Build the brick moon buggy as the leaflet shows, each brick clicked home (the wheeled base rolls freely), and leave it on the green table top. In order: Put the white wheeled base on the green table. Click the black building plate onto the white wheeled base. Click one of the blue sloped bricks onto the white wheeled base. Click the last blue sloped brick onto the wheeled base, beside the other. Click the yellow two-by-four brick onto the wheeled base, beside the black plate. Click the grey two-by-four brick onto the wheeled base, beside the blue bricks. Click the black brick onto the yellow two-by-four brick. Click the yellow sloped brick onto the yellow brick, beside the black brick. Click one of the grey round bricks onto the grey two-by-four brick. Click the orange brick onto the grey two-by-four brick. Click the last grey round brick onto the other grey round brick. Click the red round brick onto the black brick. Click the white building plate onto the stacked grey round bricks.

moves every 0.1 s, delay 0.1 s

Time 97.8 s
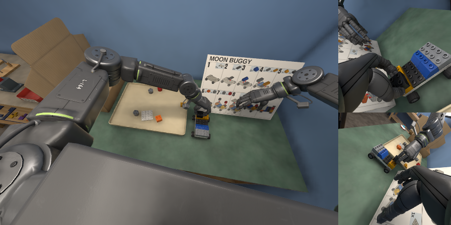C558 R592609327500600500401500512080t513493604i518585606m503585606r489586602l477583588e622547256 L539624329500600495401501514025t513481604i519444605m507443604r492464547l482464542e447555330

L498500499
hold
hold
hold
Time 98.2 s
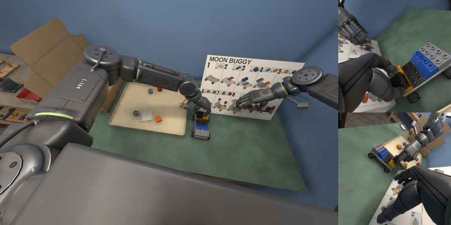C558 R591609326500600500401500512080t513493604i518585606m503585606r489586602l477583588e622547255 L539624328500600495401501514025t513481604i519443605m507443604r492464547l482464542e447554330

hold
hold
Lt503470489i499515495m498514494
L499500499t501489498i500505499m499505499
Lt500501500i500499500m500499500
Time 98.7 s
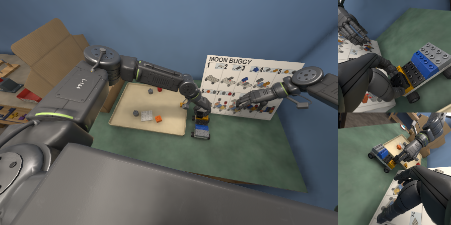C558 R591609326500600500401500512080t513493604i518585606m503585606r489586602l477583588e622547255 L539624328500600495401501514026t513482604i519443605m507443605r492464547l482464542e447554330

Lt500501500
Lt500501500i499498500m501498500
Lt500502500i499498500m501498500
Lt500505500i500494500m500495500r500501501l500501501
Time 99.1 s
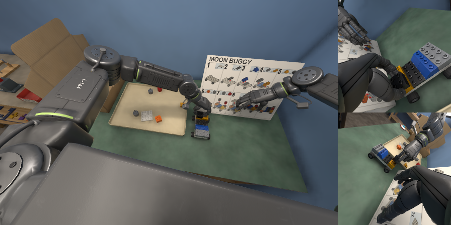C558 R591609326500600500401500512080t513493604i518585606m503585606r489586602l477583588e622547255 L539625328500600495401500514031t513484604i518440605m507440605r492464547l482464542e447554330

L499499499t500507500i501492500m499491500l501503502
L499496499t500504500i501494500m499494500r500501505l500501503
L499492499m499497500r500501504l500501505
L499485500t500499500m499500500
